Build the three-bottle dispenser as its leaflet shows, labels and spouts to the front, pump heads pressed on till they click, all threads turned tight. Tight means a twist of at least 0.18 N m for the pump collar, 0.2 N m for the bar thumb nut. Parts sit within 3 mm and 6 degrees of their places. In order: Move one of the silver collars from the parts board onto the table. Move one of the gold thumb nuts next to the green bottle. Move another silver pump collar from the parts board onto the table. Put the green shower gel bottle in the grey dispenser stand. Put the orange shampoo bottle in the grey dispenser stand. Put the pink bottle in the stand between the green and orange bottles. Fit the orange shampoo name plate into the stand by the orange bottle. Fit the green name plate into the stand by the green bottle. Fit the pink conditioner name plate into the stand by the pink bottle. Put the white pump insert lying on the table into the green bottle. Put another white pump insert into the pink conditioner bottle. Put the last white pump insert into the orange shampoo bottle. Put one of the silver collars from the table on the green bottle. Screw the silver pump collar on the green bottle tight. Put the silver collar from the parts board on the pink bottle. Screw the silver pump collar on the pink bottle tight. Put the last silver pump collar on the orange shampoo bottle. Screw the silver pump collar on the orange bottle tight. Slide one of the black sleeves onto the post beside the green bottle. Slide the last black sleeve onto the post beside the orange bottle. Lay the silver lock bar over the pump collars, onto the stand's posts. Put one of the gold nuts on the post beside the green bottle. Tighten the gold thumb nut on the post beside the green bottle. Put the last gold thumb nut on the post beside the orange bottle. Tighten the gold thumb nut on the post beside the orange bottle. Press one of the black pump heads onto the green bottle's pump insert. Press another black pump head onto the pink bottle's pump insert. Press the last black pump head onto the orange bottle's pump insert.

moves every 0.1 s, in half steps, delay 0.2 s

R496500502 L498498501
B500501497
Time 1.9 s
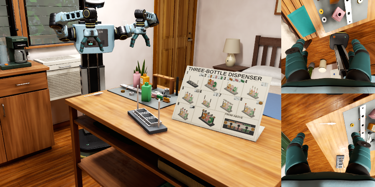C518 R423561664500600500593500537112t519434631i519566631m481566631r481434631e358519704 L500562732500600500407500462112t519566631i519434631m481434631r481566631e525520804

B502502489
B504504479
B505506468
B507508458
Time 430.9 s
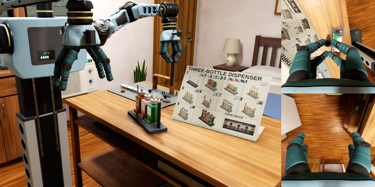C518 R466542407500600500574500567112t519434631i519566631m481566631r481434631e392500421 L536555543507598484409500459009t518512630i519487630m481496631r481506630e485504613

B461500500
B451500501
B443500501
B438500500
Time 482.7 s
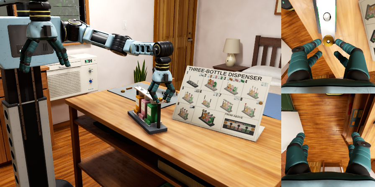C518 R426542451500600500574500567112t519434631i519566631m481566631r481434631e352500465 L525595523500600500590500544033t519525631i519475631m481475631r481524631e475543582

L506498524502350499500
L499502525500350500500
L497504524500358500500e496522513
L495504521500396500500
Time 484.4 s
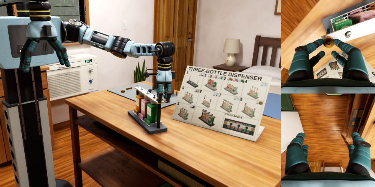C518 R426542451500600500574500567112t519434631i519566631m481566631r481434631e352501465 L527596527500600500503500600023t519520632i519482632m481484631r481516631e475546584

L482496482499650498500
L477496487499650498500m500506498
L475496491500650500500
L475496495500650500500
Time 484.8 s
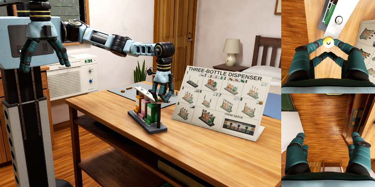C518 R427542451500600500574500567112t519434631i519566631m481566631r481434631e352501465 L526596524500600500574500567020t519519631i519483631m481494627r481506627e475544582

L475496499500650500500
L473496505500650500500
L475496508500650500500
L477496512500650500500
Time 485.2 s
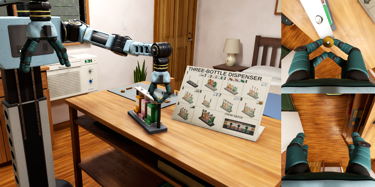C518 R427542451500600500574500567112t519434631i519566631m481566631r481434631e352501465 L523596523500600500600500491020t519518631i519482631m481494627r481506627e476544584

L480496517500650500500
L483496520500650500500
L489496522500650500500
L491496522500650500500
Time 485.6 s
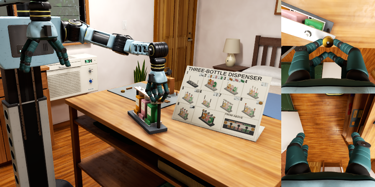C518 R427542451500600500574500567112t519434631i519566631m481566631r481434631e352501465 L519596525500600500561500421020t519518631i519482631m481494627r481506627e477544589

L497496524500650500500
L502496521500650500500
L507496521500650500500t500489496i501520492
L509496518500650500500
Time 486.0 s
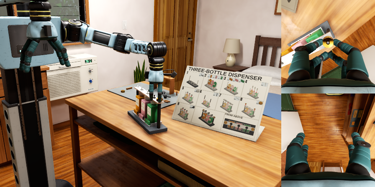C518 R427542451500600500574500567112t519434631i519566631m481566631r481434631e352501465 L519596528500600500483500401020t519518631i519482631m481494627r481506627e478543594

L515496515498650501500
L517496511498650501500
L519496506498650501500
L519494502499650498500
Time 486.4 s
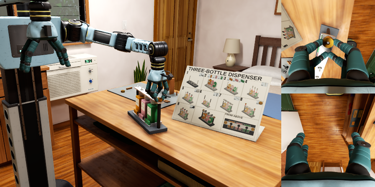C518 R427542451500600500574500567112t519434631i519566631m481566631r481434631e352501465 L521596531500600501416500445020t519518631i519482631m481494627r481506627e478541596

L519494497499650498500
L516496492499642498500
L510496488500604500500
L503496487500562500500
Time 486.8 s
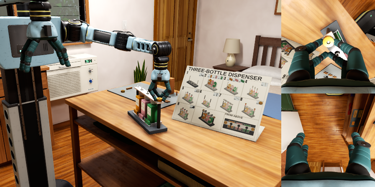C518 R427542451500600500574500567112t519434631i519566631m481566631r481434631e352501465 L524596533500600500403500524021t519518631i519481632m481494627r481506627e479540595

hold
Lt500489496m500507497r500493497
Lt500490497i500510496
hold
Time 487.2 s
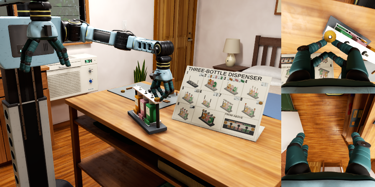C518 R427542451500600500574500567112t519434631i519566631m481566631r481434631e352501465 L526596532500600500423500564007t518515630i519492628m481494627r481506627e478539592

L496498500500500500500
hold
L495498498
hold
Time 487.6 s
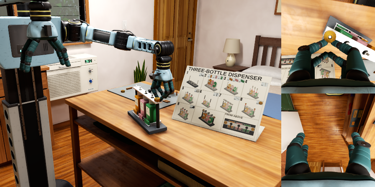C518 R427542452500600500574500567112t519434631i519566631m481566631r481434631e352501465 L527596532500600500425500566006t518514630i519492628m481494627r481506627e478539592

Lt501493497i500509496m500506497r500494497
Lt500497499i500504499m500502499r500497499
Lt500501500i500499500m500499500r500501500
Lt500503500i500497500m500497500r500503500
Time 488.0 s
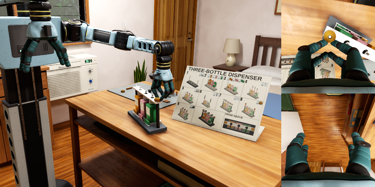C518 R427542451500600500574500567112t519434631i519566631m481566631r481434631e352501465 L527596532500600501425500566006t518513630i519492629m481494627r481506627e479539592

Lt500504500i500496500m500496500r500505500
Lt501510501i500488501m500488502r500512502
Lt501510501i500486501m500487503r500513503
Lt501510501i500487501m500488503r500512503
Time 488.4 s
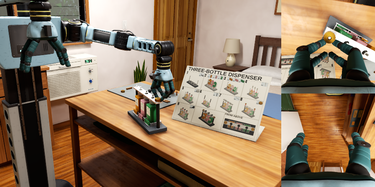C518 R427542451500600500574500567112t519434631i519566631m481566631r481434631e352501465 L527596532500600500425500566015t517518630i519487629m481491627r481510627e479539592

Lt500502501i500493501m500492502
Lt500498500i500499501r500505501
hold
Li500502500
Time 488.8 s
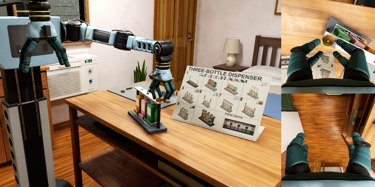C518 R426542451500600500574500567112t519434631i519566631m481566631r481434631e352501465 L526595531500600500425500566038t518527631i519473631m481478631r481522631e479539592

Lm500499500
L496484500i500501500
L495468498499496498500
L489466501499462498500
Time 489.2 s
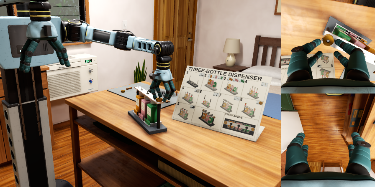C518 R427542451500600500574500567112t519434631i519566631m481566631r481434631e352501465 L526596532500600500424500565034t518525631i519475631m481476631r481524631e479539592

L482476505500418500500
L477490507500380500500
L474496507498362501500
L474498502498354501500
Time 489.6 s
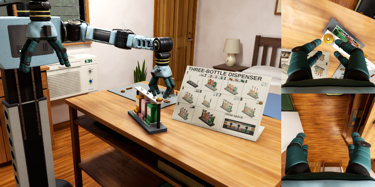C518 R426542451500600500574500567112t519434631i519566631m481566631r481434631e352501465 L525591532500600500410500545033t518525631i519475631m481476631r481524631e479538593

L474498498498352501500
L474498493500350500500
L477498490500350500500
L478498484500350500500
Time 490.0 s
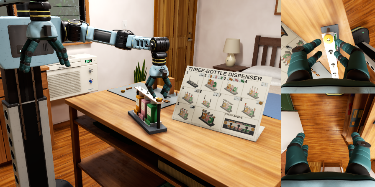C518 R427542451500600500574500567112t519434631i519566631m481566631r481434631e352501465 L521591532500600500406500467033t518525631i519475631m481476631r481524631e479539596

L484498481500350500500
L488498477500350500500
L493500477500348500500
L497508477500348500500
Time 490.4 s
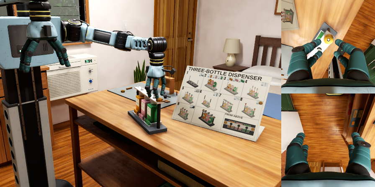C518 R427542451500600500574500567112t519434631i519566631m481566631r481434631e352501465 L519591529500600500460500408033t518525631i519475631m481476631r481524631e479540596

L500516478500350500500
L506520481500350500500
L510518484499350498500
L513512486499350498500
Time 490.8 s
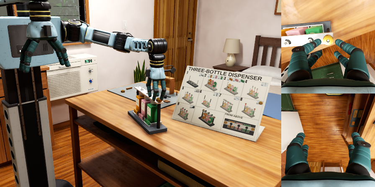C518 R427542451500600500574500567112t519434631i519566631m481566631r481434631e352501465 L519593525500600500541500409033t518525631i519475631m481476631r481524631e478541591

L517506489499350498500
L519500493500350500500
L520498499500350500500
L520498503500350500500
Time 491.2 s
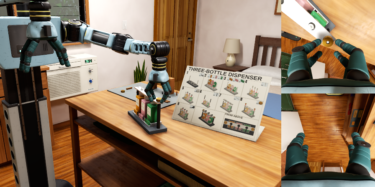C518 R427542451500600500574500567112t519434631i519566631m481566631r481434631e352501465 L522595523500600500595500469033t518525631i519475631m481476631r481524631e477543587

L518498509500350500500
L515498512500350500500
L514498518499350498500
L511498521502350499500
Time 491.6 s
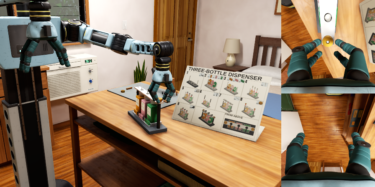C518 R426542451500600500574500567112t519434631i519566631m481566631r481434631e352500465 L525595523499600500587501549033t518525631i519475631m481476631r481524631e476542583

L507498523500350500500
L501500524500350500500e497516508
L497504524500354500500
L495504521500388500500
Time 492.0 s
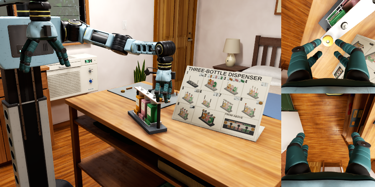C518 R426542451500600500574500567112t519434631i519566631m481566631r481434631e352501465 L528595526500600500523500597033t518525631i519475631m481476631r481524631e476543584

L495502512500432500500
L497500506
hold
hold
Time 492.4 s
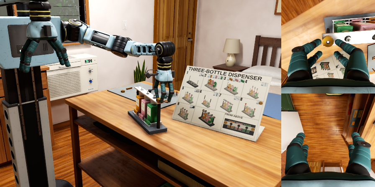C518 R427542451500600500574500567112t519434631i519566631m481566631r481434631e352500465 L527596529500600500466500594033t518525631i519475631m481476631r481524631e476546586

hold
L496498500499504498500t500497500i500504500m500503500r500497500
L494498497499514498500t500496500i500503500r500498500
L495498491502552499500t500496499i500507498m500507498r500493498
L496498484502592499500t500496500i500505500m500504500r500496500
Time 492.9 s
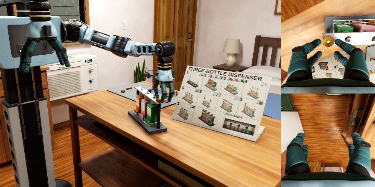C518 R427542451500600500574500567112t519434631i519566631m481566631r481434631e352500465 L527596529500600500464500593032t518524631i519476631m481476631r481524631e476546586

L496498479502626499500t500496500i500505500m500504500r500496500
L493498479500640500500t500501500i500499500r500498501
L489496479500646500500i500498500m500503501r500497501
L485498481500648500500m500504501r500496501
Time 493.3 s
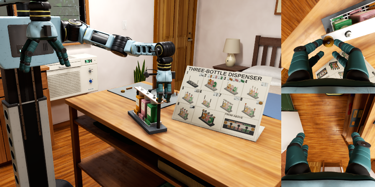C518 R427542451500600500574500567112t519434631i519566631m481566631r481434631e352500465 L527596527500600500503500600024t518520631i519480631m481481630r481519630e476544584

L480498483500650500500t500495499i500507498m500504498r500496498
L477498487500650500500t500490498i500515496m500510496r500490496
L474498493500650500500t500487496i500520493m500515493r500485493
L474498498500650500500t500488496
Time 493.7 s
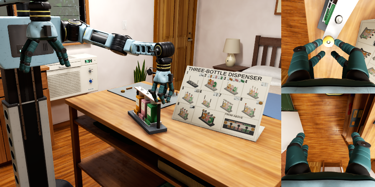C518 R427542451500600500574500567112t519434631i519566631m481566631r481434631e352500465 L526596524500600500575500566025t518521631i519480631m481485631r481515631e475543582

L474498502500650500500t500488496i500518493
L474498507500650500500i500519493
L476498510500648500500
L479498516500648500500
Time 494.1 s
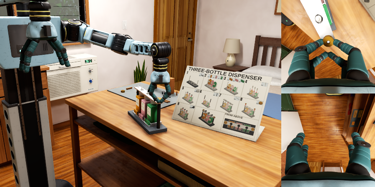C518 R426542451500600500574500567112t519434631i519566631m481566631r481434631e352500465 L522596522500600500599500490020t519518630i519482631m481494627r481506627e476543584

L482498518500650500500
L486498521502650499500
L490498523502650499500
L495498525500650500500
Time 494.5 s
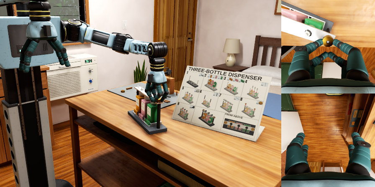C518 R426542451500600500574500567112t519434631i519566631m481566631r481434631e352500465 L519596524500600500561500420020t519517630i519482631m481494627r481506627e477543589

L501498524500650500500
L506496524500650500500
L510496520500650500500
L514498518500650500500
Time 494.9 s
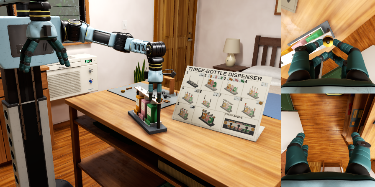C518 R426542451500600500574500567112t519434631i519566631m481566631r481434631e352500465 L518596528500600500483500402019t518517630i519482631m481494627r481506627e478542594

L518498513500650500500
L521496510500650500500
L522496504500648500500
L521496498500648500500
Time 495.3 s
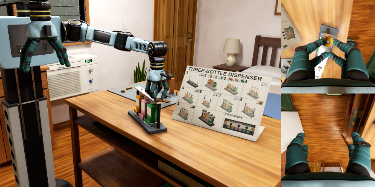C518 R427542451500600500574500567112t519434631i519566631m481566631r481434631e352500465 L520596531500600500416500446019t518517630i519482631m481494627r481506627e479540596

L520496494500650500500
L518496491500642500500
L512496492499604498500
L503496494499560498500
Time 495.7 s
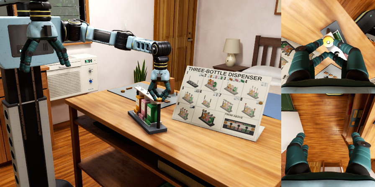C518 R427542451500600500574500567112t519434631i519566631m481566631r481434631e352500465 L524596532500600500403500525019t518518630i519482631m481494627r481506627e479539594

hold
hold
hold
hold
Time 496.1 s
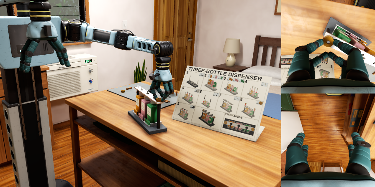C518 R427542451500600500574500567112t519434631i519566631m481566631r481434631e352500465 L526596531500600500424500565019t518518631i519483631m481494627r481506627e479538592

Lt500491497i500515494m500504498r500496498
Lt500497499i500505498m500501499r500499499
Lt500501500i500499500m500499500r500501500
Lt500503500i500497500m500497500r500503500
Lt500505500i500495500m500495500r500505500
Lt500507500i500494500m500488502r500512502
L498498501t500504500i500496500m500487503r500513503
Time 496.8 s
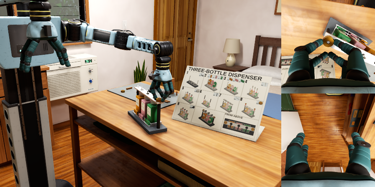C518 R427542451500600500574500567112t519434631i519566631m481566631r481434631e352500465 L526596531500600500425500566023t518520631i519481631m481492627r481508627e479538592

Lt500501500m500488503r500511503
Lr500507502
Lr500504501
L496496500m500498501r500503501
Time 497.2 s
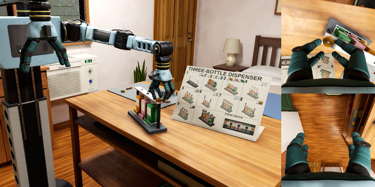C518 R426542451500600500574500567112t519434631i519566631m481566631r481434631e352500465 L526596531500600500424500566034t518526631i519476631m481480630r481520630e479538592

L496480500m500498501
L495466503500492500500
L489468506500454500500
L482480509500408500500
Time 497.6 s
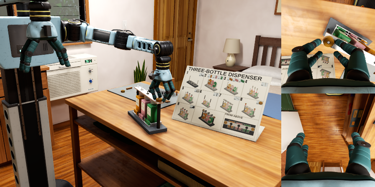C518 R427542451500600500574500567112t519434631i519566631m481566631r481434631e352500465 L526595531500600500424500565033t518525631i519476631m481476631r481524631e479538592

L477490507500372500500
L474496507500354500500
L473498500500348500500
L473498496500348500500
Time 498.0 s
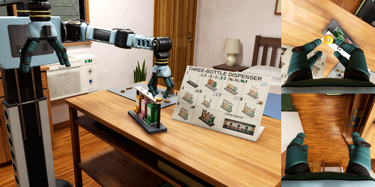C518 R426542451500600500574500567112t519434631i519566631m481566631r481434631e352500465 L524591531501600500405501532033t518525631i519476631m481475631r481524631e479537595

L475498491498346501500
L477498487498346501500
L480498483498346501500
L484498481500346500500e493518479
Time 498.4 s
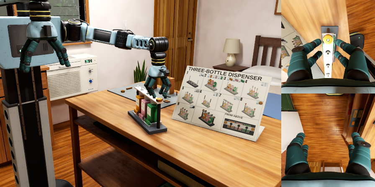C518 R427542451500600500574500567112t519434631i519566631m481566631r481434631e352500465 L521591531501600500413501451033t518525631i519476631m481475631r481524631e479538596

L489498479500346500500e494514471
L494502476500346500500
L500510478500346500500
L504518478500346500500
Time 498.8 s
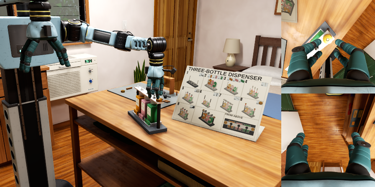C518 R427542451500600500574500567112t519434631i519566631m481566631r481434631e352501465 L518591528500600500479500402033t518525631i519475631m481475631r481524631e478541594

L508520480499346498500
L512516485499346498500
L516510487499346498500
L519504493500346500500
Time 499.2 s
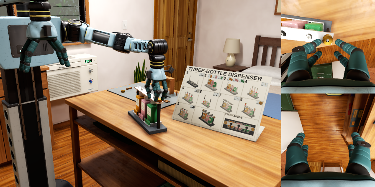C518 R427542451500600500574500567112t519434631i519566631m481566631r481434631e352501465 L519593524500600500559500420033t518525631i519475631m481475631r481524631e477542589

L521500496500346500500
L521498501500346500500
L520498508499346498500
L517498511499346498500
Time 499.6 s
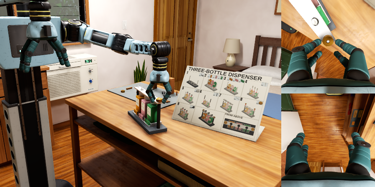C518 R426542451500600500574500567112t519434631i519566631m481566631r481434631e352501465 L522595523500600500600500492033t518525631i519475631m481475631r481524631e476542584

L515502517499346498500
L512504519500354500500
L507504517500394500500
L501500511500438500500
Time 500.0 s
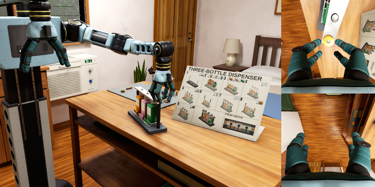C518 R426542451500600500574500567112t519434631i519566631m481566631r481434631e352501465 L526595524500600500572500569033t518525631i519475631m481475631r481524631e476542583

hold
L496498502
hold
hold
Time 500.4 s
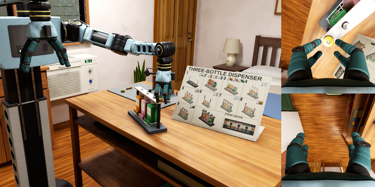C518 R427542451500600500574500567112t519434631i519566631m481566631r481434631e352501465 L527596526500600500533500594033t518525631i519475631m481475631r481524631e476543583

L496498500500504500500t500495500i500506500m500505500r500495500
L495498498500514500500t500490500i500510500
L490498494500554500500i500505500m500505500r500495500
L486498487500596500500t500502500i500505500m500505500r500495500
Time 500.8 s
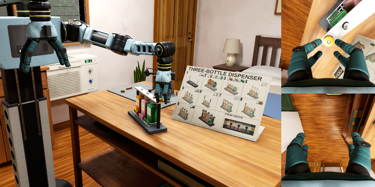C518 R427542451500600500574500567112t519434631i519566631m481566631r481434631e352501465 L527596525500600500533500594029t518522631i519478631m481477631r481522631e476543583

L481500485500628500500i500500499m500505500r500495500
L478498484500644500500t500498499i500502499m500501500r500499500
L475498491500650500500t500491498i500508497m500506497r500494497
L473496496500652500500t500487497i500515495m500512495r500488495
